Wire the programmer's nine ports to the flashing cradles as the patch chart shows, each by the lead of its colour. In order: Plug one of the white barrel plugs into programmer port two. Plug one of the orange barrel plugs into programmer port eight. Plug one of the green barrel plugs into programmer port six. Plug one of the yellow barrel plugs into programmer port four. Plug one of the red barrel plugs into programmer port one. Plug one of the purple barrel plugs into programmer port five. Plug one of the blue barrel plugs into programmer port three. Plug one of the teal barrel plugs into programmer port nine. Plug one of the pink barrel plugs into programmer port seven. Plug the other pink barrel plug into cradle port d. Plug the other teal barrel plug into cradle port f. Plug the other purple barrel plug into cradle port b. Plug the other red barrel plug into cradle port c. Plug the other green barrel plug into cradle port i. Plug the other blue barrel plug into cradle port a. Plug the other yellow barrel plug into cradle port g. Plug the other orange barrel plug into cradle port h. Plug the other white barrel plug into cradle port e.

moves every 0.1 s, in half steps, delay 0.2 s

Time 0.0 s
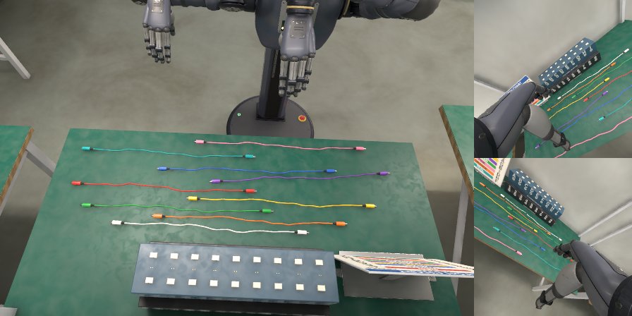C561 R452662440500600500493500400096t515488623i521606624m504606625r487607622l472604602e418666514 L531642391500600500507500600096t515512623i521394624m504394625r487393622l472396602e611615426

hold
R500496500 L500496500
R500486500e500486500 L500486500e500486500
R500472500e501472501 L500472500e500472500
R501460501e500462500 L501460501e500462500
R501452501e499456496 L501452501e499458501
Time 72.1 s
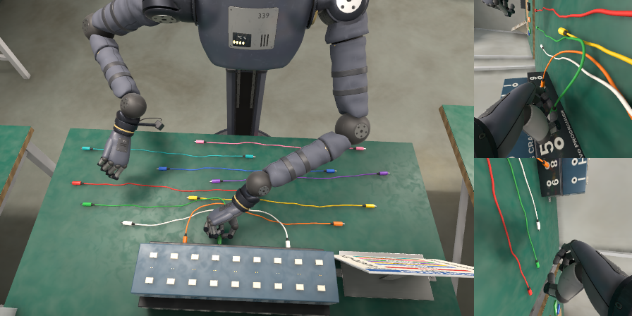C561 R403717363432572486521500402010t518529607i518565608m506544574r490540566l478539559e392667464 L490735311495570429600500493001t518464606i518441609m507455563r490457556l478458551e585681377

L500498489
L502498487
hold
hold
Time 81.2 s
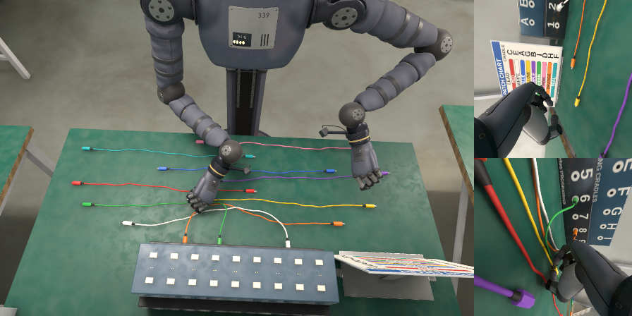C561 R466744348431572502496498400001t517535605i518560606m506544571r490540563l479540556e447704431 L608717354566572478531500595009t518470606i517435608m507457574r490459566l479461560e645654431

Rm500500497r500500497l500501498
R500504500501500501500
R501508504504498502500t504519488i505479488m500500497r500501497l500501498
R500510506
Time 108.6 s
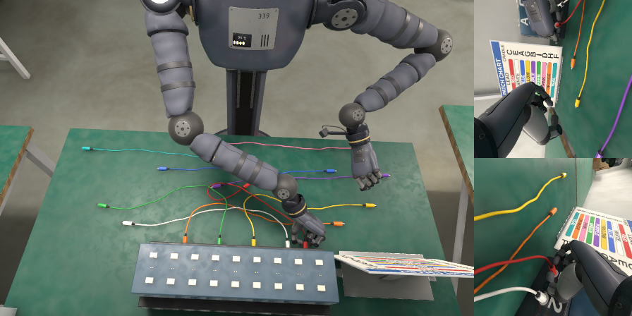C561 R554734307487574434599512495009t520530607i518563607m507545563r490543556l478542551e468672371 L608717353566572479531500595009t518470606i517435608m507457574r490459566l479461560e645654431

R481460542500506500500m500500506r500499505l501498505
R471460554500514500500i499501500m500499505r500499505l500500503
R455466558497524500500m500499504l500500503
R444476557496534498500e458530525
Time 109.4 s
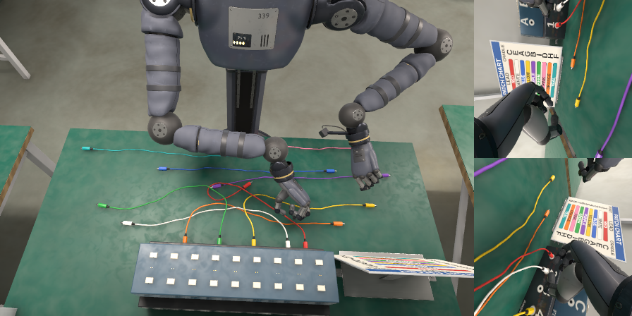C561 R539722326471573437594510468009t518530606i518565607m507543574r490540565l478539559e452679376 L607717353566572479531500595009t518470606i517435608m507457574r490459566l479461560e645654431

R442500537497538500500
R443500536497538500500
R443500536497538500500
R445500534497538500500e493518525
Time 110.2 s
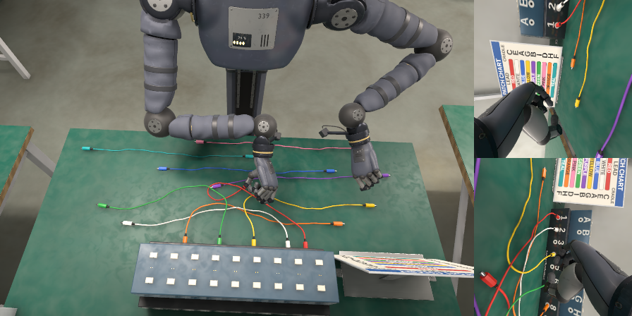C561 R513721342444572458564505423009t518530606i518565607m507543574r490540566l479539559e445689389 L607717353566572479531500595009t518470606i517435608m507457574r490459566l479461560e645654431

R442506537497538500500
R440508538497538500500
R439508540497538500500e488524549
R439510543497536500500e491532568
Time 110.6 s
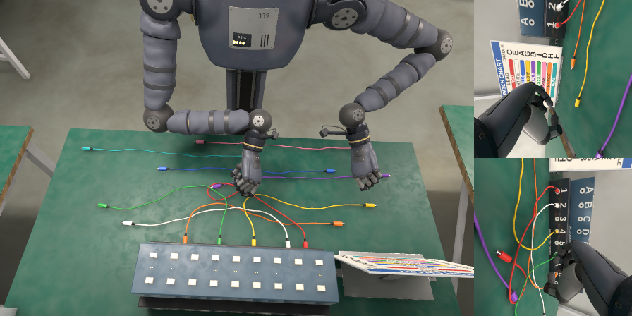C561 R500722350435572474540503408009t518530606i518565607m507543574r490540566l479539559e443693395 L607717353566572479531500595009t518470606i517435608m507457574r490459566l479461560e645654431

R442512543497532500500e494532579
R446514539497528500500e495526580
R456512532497522500500e498518569
R471508524499516501500e502514552
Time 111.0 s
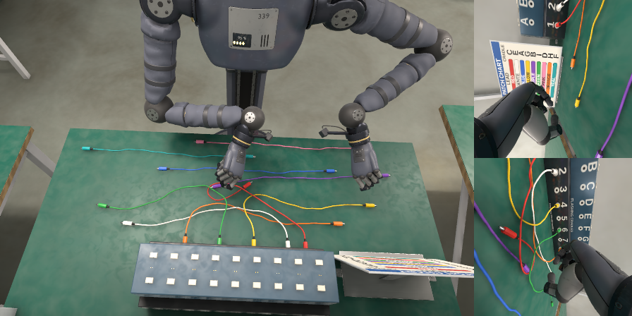C561 R487724360432572490516501401009t518530606i518565607m507543574r490540566l479539559e440699409 L607717353566572479531500595009t518470606i517435608m507457574r490459566l479461560e645654431

R484504512e504508529
hold
hold
R500500500500500500500
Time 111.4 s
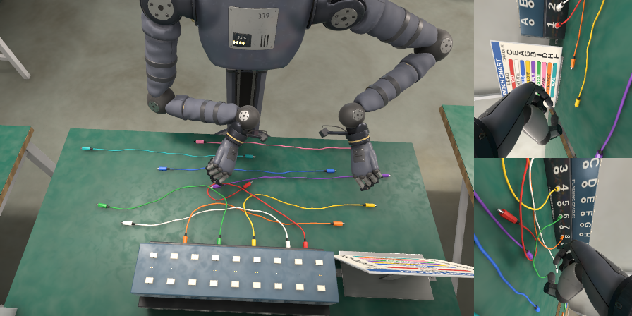C561 R481726364431572496506500400009t518530606i518565607m507543574r490540566l479539559e440702420 L607717353566572479531500595009t518470606i517435608m507457574r490459566l479461560e645654431

R503500500t499504500i500496500
R514506498500496500500t499505500e515504511
R529514496503490500500t500504500i501496500e528508518
R538522495504486502500i500497500
R544528495503484500500t500501500
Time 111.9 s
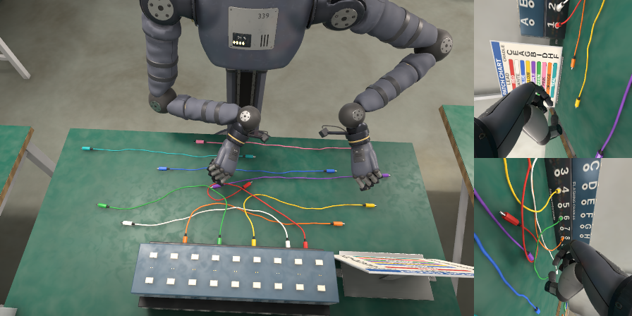C561 R484727364431572494508500400004t517534606i518561607m507543574r490540566l479539559e441703421 L607717353566572479531500595009t518470606i517435608m507457574r490459566l479461560e645654431

R547546492503482500500t500498500
R546562493504482499500t500504497i501494497m500500499r500500498l500500498
R530556497503488500500t500500499i500499500m500500501r499500500l500499500
R513538499501494499500t501505498i501495498m500500499r500500499l500500499
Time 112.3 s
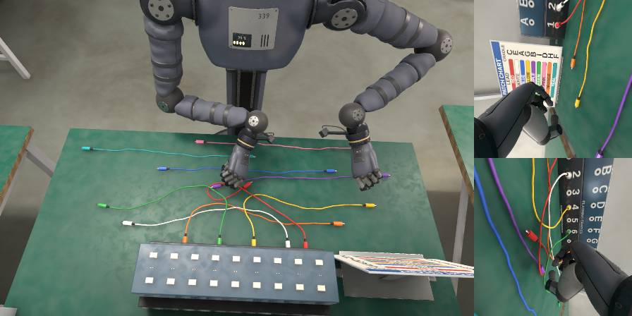C561 R493735362431572488520503402002t517534606i518559607m507543574r490540566l479539559e447704422 L607717353566572479531500595009t518470606i517435608m507457574r490459566l479461560e645654431

R503522500t500499501i500501501m499500501r500500501l500500501
R499514501t500499502i500502501r500500501
R499508501i499504502
Ri499503502
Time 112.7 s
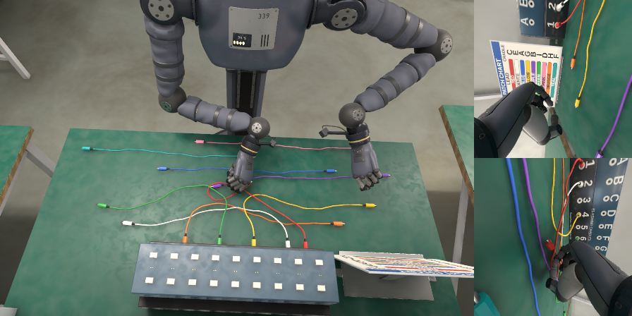C561 R496743362432572486524504403000t518537605i519556606m506543573r490540565l479539559e449704423 L607717353566572479531500595009t518470606i517435608m507457574r490459566l479461560e645654431

Ri499503502
R499502499i499503502
Ri499504502
hold
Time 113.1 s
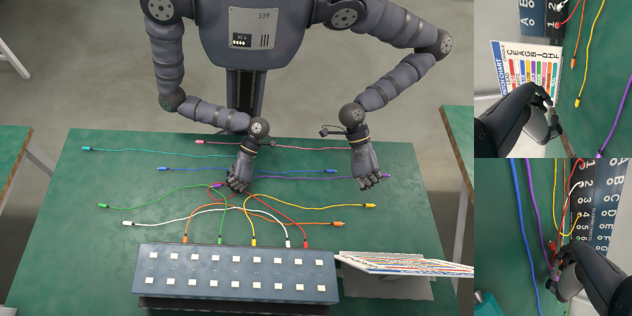C561 R496743362432572486524504403000t518535607i519557607m506543574r490540566l479539559e449704423 L608717353566572478531500595009t518470606i517435608m507457574r490459566l479461560e645654431

R500500500i499504503
hold
Ri499504503
Ri499504502
Rt500498500i499507502
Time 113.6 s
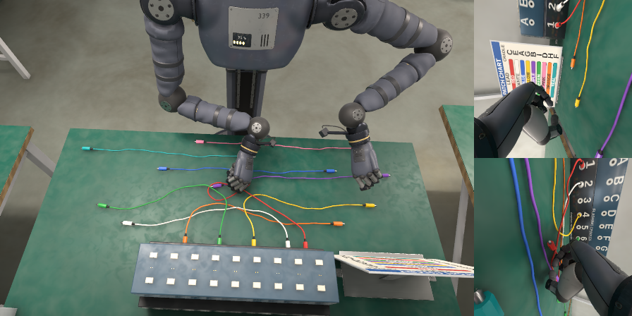C561 R496743362432572486524504403001t518535607i518558608m506543574r490540566l479539559e449704423 L607717353566572479531500595009t518470606i517435608m507457574r490459566l479461560e645654431

Rt500493501i498512501
Ri498513501
Rt500496500i498511501
hold
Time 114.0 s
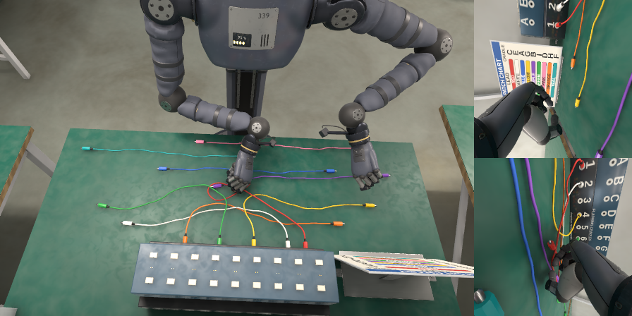C561 R496743362432572486524504403004t518533607i518562608m506543574r490540566l479539559e449704423 L607717353566572479531500595009t518470606i517435608m507457574r490459566l479461560e645654431

R497502497
R494504497i499502501
R487504495i500501501
R480502493i500501501
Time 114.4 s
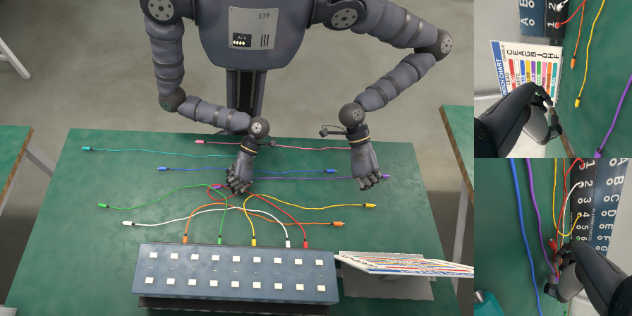C561 R496743362432572486524504403013t518529607i517570608m506543574r490540566l479539559e449704423 L607717353566572479531500595009t518470606i517435608m507457574r490459566l479461560e645654431

R475502493i500500501
R473502495i500499501
R473502495i500498501
R476502495
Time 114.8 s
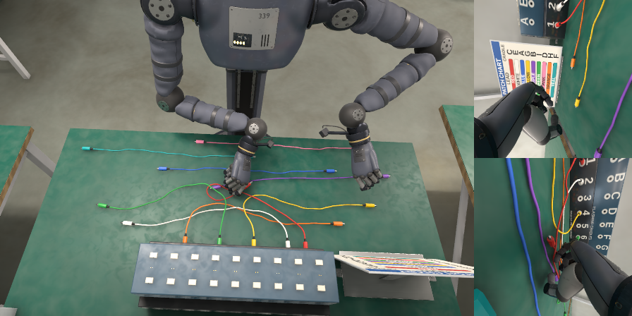C561 R494743361432572486525504403012t518529607i517569608m506543574r490540566l479539559e446704423 L608717353566572479531500595009t518470606i517435608m507457574r490459566l479461560e645654431

R478502496i500498501
R478504496
R479504498
R482504498i499499501
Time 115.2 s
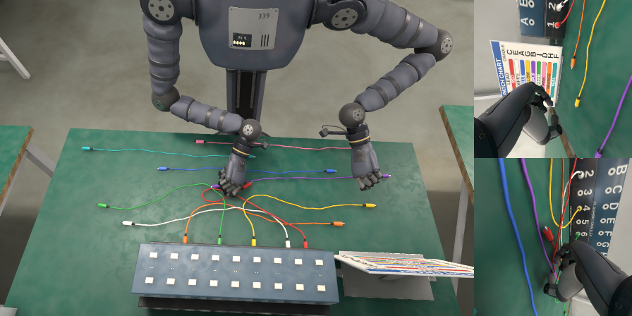C561 R489743360432572486524504403011t518529607i517567608m506543574r490540566l479539559e442703424 L608717353566572479531500595009t518470606i517435608m507457574r490459566l479461560e645654431

R486506499
R493508501
hold
R494508503
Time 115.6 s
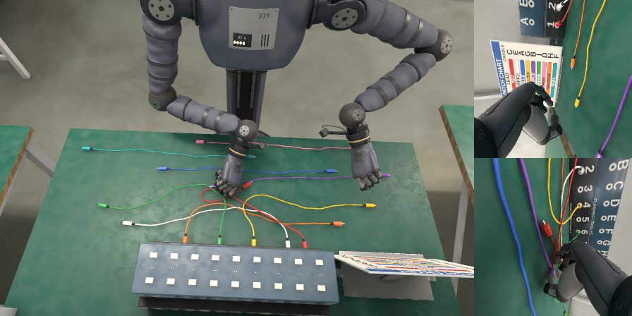C561 R487743359433572486525504403010t518529607i517566607m506543574r490540566l479539559e440703424 L608717353566572479531500595009t518470606i517435608m507457574r490459566l479461560e645654431

hold
hold
Ri499499502
hold
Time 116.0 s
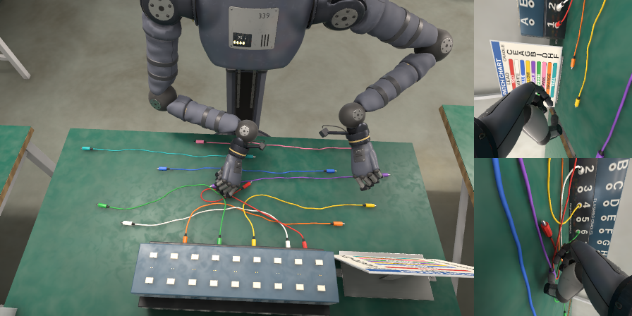C561 R487743359433572485525503403010t518529607i517565607m506543574r490540566l479539559e441703424 L608717353566572479531500595009t518470606i517435608m507457574r490459566l479461560e645654431

hold
hold
Rt500505500i501495501
Ri501495500
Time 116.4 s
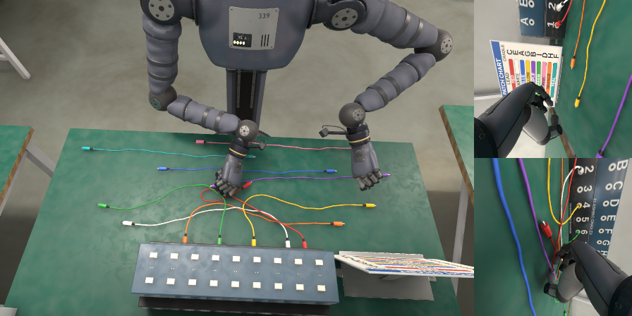C561 R487743359433572485525503403010t518529607i517565608m506543574r490540566l479539559e441703424 L608717353566572479531500595009t518470606i517435608m507457574r490459566l479461560e645654431

Ri500499500
Rt501501498i501496498
Rt501508495i502489495m501500498r500501498l500500498
Rt502516490i504482490m501500497r500500497
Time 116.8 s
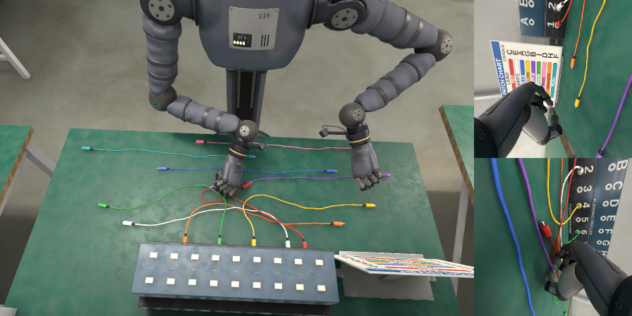C561 R487743359433572485524503403005t517533607i518564608m506543574r490540566l479539559e441703424 L608717353566572479531500595009t518470606i517435608m507457574r490459566l479461560e645654431

Rt502518490i504479488m500500497r500500497l501500497
R494508505t502514492i504482490m500500497r500500497
R494512505t503515491i504481490m500500497r500500497l501501498
R495516507t503516491i504480490m500500497r500500497l500500498
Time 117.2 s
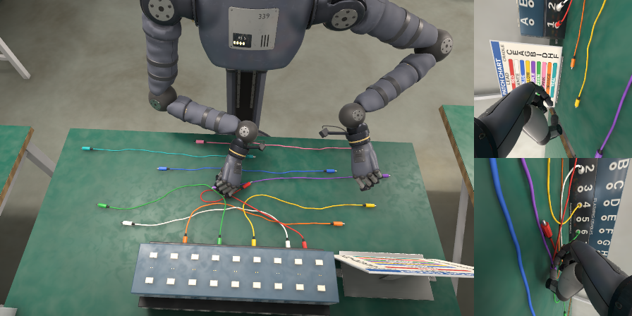C561 R487743359432572486524503403000t518537604i518562606m507543571r490540563l479539557e441703424 L608717353566572479531500595009t518470606i517435608m507457574r490459566l479461560e645654431

R495518507t503516490i504480489m500500497r500500497l500500498
Rt503517490i504479489m500500497l500500498
R493520507t503517489i504479488m500500497r500501497l500501498
hold
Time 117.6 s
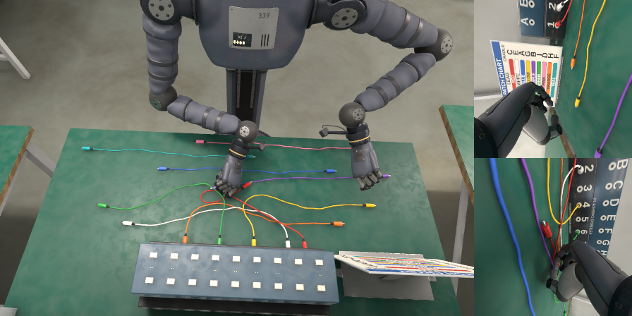C561 R487743358432572485524502403000t517538604i518561607m506543567r490540560l479539555e441703424 L608717353566572478531500595009t518470606i517435608m507457574r490459566l479461560e645654431

Rm500501498l500501498
hold
Rm500501498r500501499l500501499
R497504500501500501500
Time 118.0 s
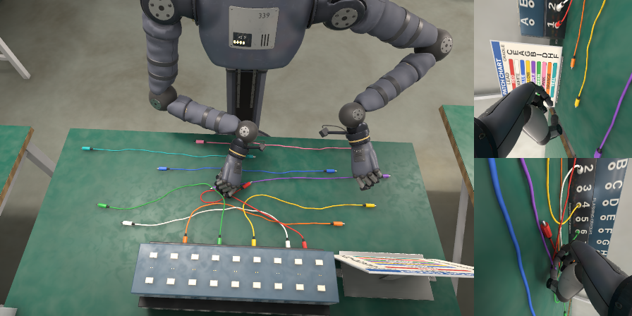C561 R487743358433572485524502403000t517538604i518561607m506544564r490541557l478541552e441703424 L608717354566572478531500595009t518470606i517435608m507457574r490459566l479461560e645654431

R496508504504500502500
R494512508t503518488i504478487r499502499
R494508508
R494498508504498502500
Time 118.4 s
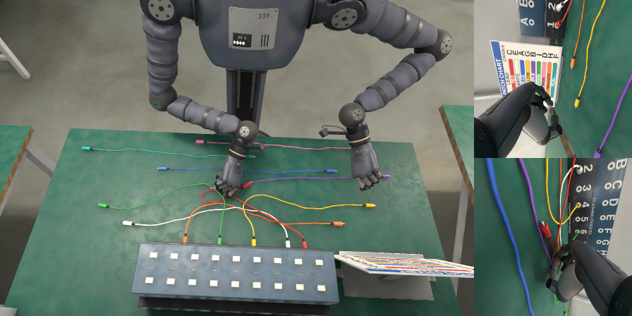C561 R487743358433572485524502403000t517537605i519560607m506545563r490542556l478541551e441703424 L608717353566572479531500595009t518470606i517435608m507457574r490459566l479461560e645654431

R494484505503496503500
R496470501503488503500t503520487i504478486
R502458496501478501500
R505456490501472501500
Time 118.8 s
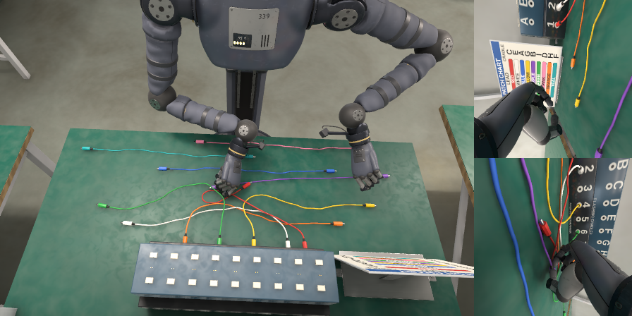C561 R486742359432572485525504403000t517537605i519560608m506545562r490543556l478542551e440703424 L608717353566572479531500595009t518470606i517435608m507457574r490459566l479461560e645654431

R508454485501466501500
R507456480501462501500
R508462476503462500500
R511468471503462500500e458476466
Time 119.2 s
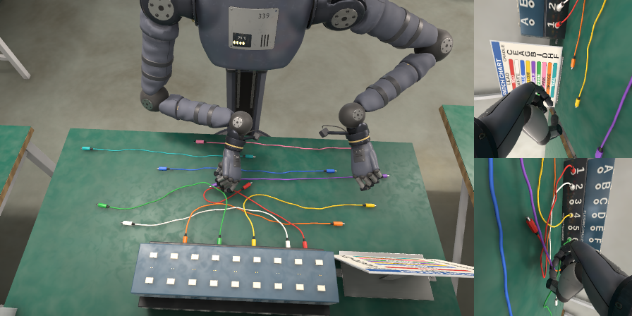C561 R487732357436571473544506410000t517537606i519559609m506545562r490543556l478542551e433701421 L608717353566572479531500595009t518470606i517435608m507457574r490459566l479461560e645654431

R513474467501462501500e459474461
R513480464500462500500
R514486462501462499500
R513490461503462500500
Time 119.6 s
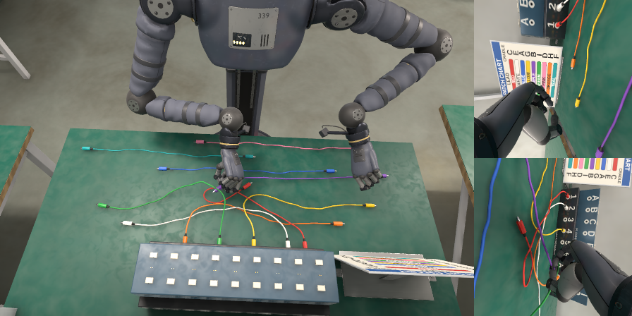C561 R490725350445571457568507427000t517537606i519559609m506545562r490543556l478542551e425696414 L607717353566572478531500595009t518470606i517435608m507457574r490459566l479461560e645654431

R513492461503462500500
R514496460503462500500
R513500458503460500500t503522485i504478484
R515502457501460499500
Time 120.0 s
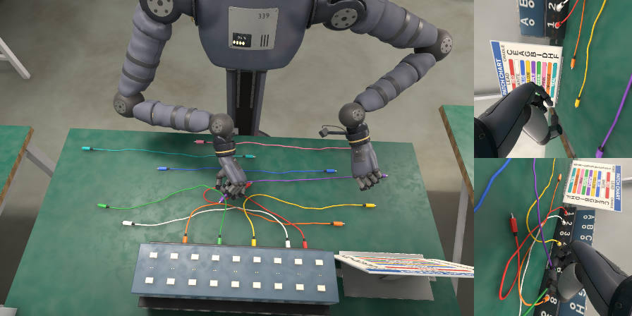C561 R494723341459572444585508449000t517537606i519559609m506545562r490543556l478542551e418690407 L607717353566572479531500595009t518470606i517435608m507457574r490459566l479461560e645654431

R516506455501462499500
R518510454503464500500
R516512455501466501500
R514512460500472500500
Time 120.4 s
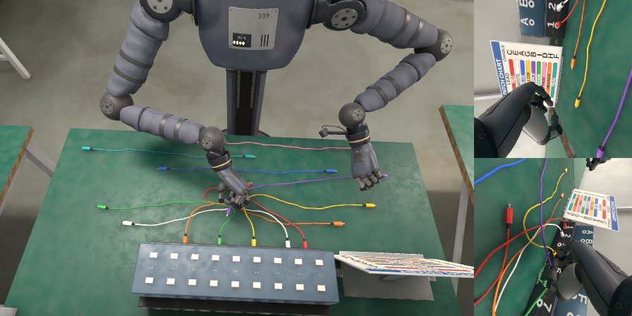C561 R498723332476572435596509475000t517537606i519559609m506545562r490543556l478542551e413682398 L607717353566572479531500595009t518470606i517435608m507457574r490459566l479461560e645654431

R511512465501484499500
R510510475501492499500
R506506489
hold
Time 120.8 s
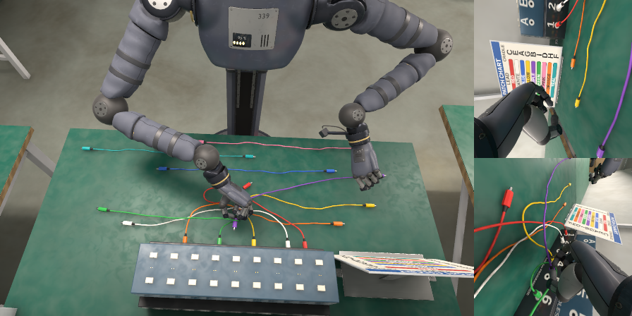C561 R502726323489573432599510494000t517537606i519559609m506545562r490543556l478542551e413676390 L607717353566572479531500595009t518470606i517435608m507457574r490459566l479461560e645654431

hold
hold
hold
hold
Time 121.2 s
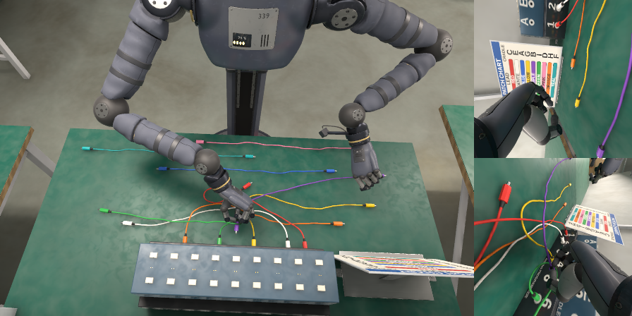C561 R503727321490573432599510496000t517537606i519559609m506545562r490543556l478542551e414676389 L607717353566572479531500595009t518470606i517435608m507457574r490459566l479461560e645654431

hold
R501500507
R502500514500502500500
R503500521500506500500
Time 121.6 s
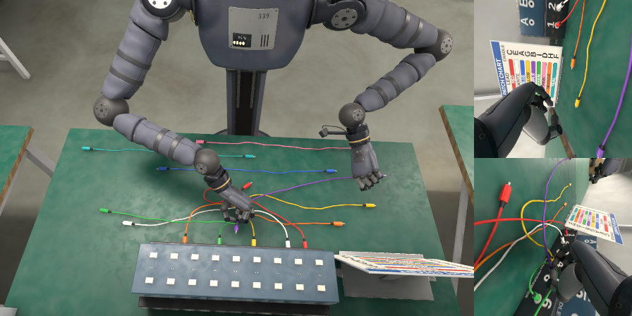C561 R503727322490573432599510496000t517537606i519559609m506545562r490543556l478542551e414676389 L607717353566572479531500595009t518470606i517435608m507457574r490459566l479461560e645654431

R505500523500510500500
R505502526499522499500
R506502527497534500500e528542531
R506500527497538500500e537546531
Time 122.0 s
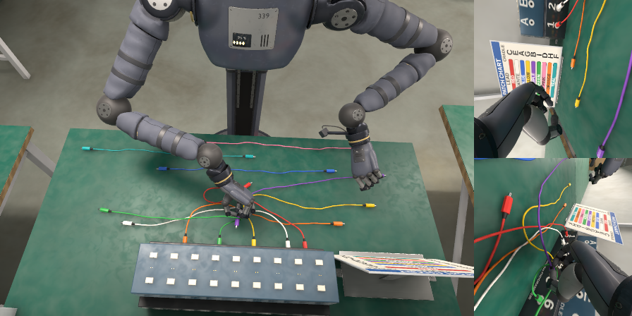C561 R503727326486573433599510490000t517537606i519559609m506545562r490543556l478542551e414678392 L607717353566572479531500595009t518470606i517435608m507457574r490459566l479461560e645654431

R506498524499538499500e541544533
R506500524499540499500e547542533
R505502523497540500500e550538528
R505504523497538500500
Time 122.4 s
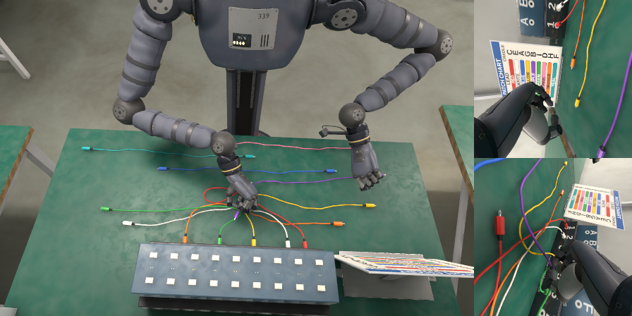C561 R504727332469573439593508463000t517537606i519559609m506545562r490543556l478542551e421688399 L608717353566572479531500595009t518470606i517435608m507457574r490459566l479461560e645654431

R505504523499538499500
R505504520499538499500
R505508520499540501500
R505510520499540501500
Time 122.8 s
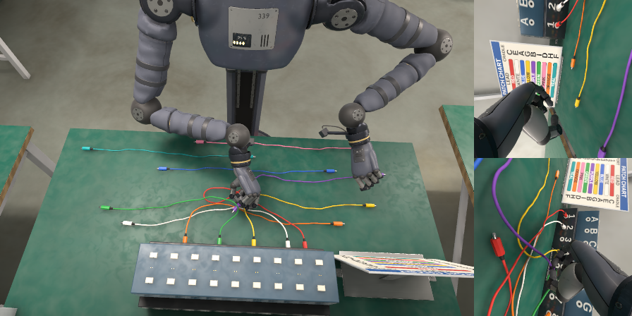C561 R504728337454573449578506438000t517537606i519559609m506545562r490543556l478542551e432695405 L607717353566572479531500595009t518470606i517435608m507457574r490459566l479461560e645654431

R503512519499538499500
R504516516499538499500
R504520513497538500500
R504520510497538500500
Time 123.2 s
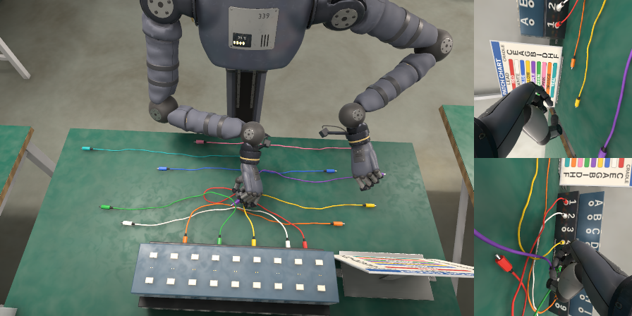C561 R504730341442573464557505418000t517537606i519559609m506545562r490543556l478542551e443700409 L608717353566572479531500595009t518470606i517435608m507457574r490459566l479461560e645654431

R502524509499538499500
R501526507499538499500e550500501
R500528506500536500500
R501532504500522500500
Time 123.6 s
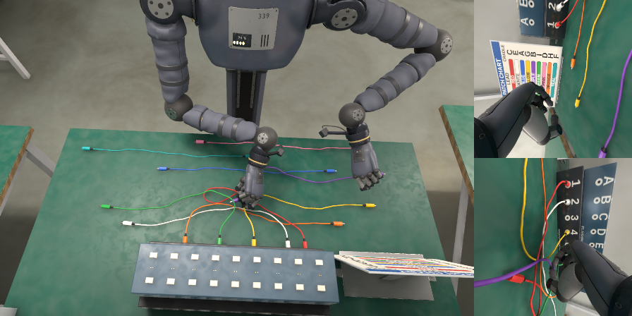C561 R504735344434573481531504405000t517537606i519559609m506545562r490543556l478542551e455702413 L608717353566572479531500595009t518470606i517435608m507457574r490459566l479461560e645654431

R501532504500508500500
R500526503
R500516500
R500508500
